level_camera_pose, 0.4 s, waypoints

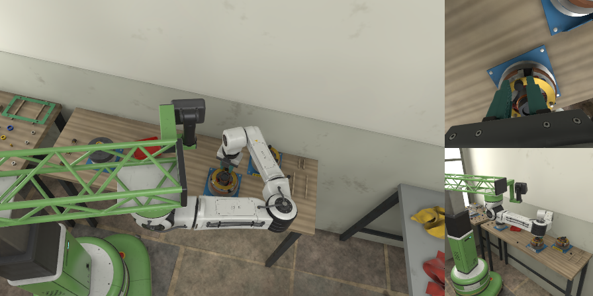R 139 1220 682, -1 100 1, 91 1 -42, 28. Base. Camera 1313, 8 84 54, 100 -10 0
R535805420499600501591501458028 B500500500

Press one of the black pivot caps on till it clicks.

R538802419500600501591501458028
